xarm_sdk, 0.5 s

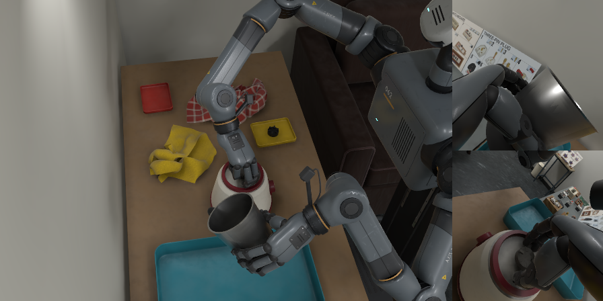R 519 -42 157, 1 -1 -100, -25 97 -2, 48, tips 17 15 124, 26 79 125, 6 79 124, -13 40 67. L 589 244 310, 61 -49 -62, -62 -78 1, 90, tips 16 24 117, 27 -83 125, 6 -82 126, -16 -83 122. Camera 768 745 1241, -16 -62 -77, -97 24 1
right.set_servo_cartesian([518.7, -42.1, 157.1, -179.0, 0.3, -165.2])
right.set_gripper_position(424)
right.move_thumb(17.2, 14.5, 123.7)
right.move_index(26.5, 78.9, 124.7)
right.move_middle(5.6, 79.0, 124.5)
right.move_ring(-13.1, 40.3, 66.8)
left.set_servo_cartesian([589.3, 243.7, 310.3, 179.3, -51.5, -37.9])
left.set_gripper_position(798)
left.move_thumb(15.9, 24.2, 117.0)
left.move_index(26.8, -82.8, 125.2)
left.move_middle(5.6, -82.0, 126.0)
left.move_ring(-15.8, -83.2, 121.5)

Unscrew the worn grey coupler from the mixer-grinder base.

right.set_servo_cartesian([517.7, -42.0, 159.2, -180.0, 1.0, -192.1])
right.set_gripper_position(425)
right.move_thumb(17.1, 14.6, 123.7)
right.move_index(26.0, 78.5, 124.7)
right.move_middle(5.6, 78.4, 124.5)
right.move_ring(-13.2, 40.1, 66.1)
left.set_servo_cartesian([588.5, 244.2, 311.3, 179.1, -51.7, -37.7])
left.set_gripper_position(670)
left.move_thumb(15.8, 0.8, 124.7)
left.move_index(24.8, -56.7, 120.2)
left.move_middle(5.6, -65.8, 122.0)
left.move_ring(-16.8, -77.2, 120.9)
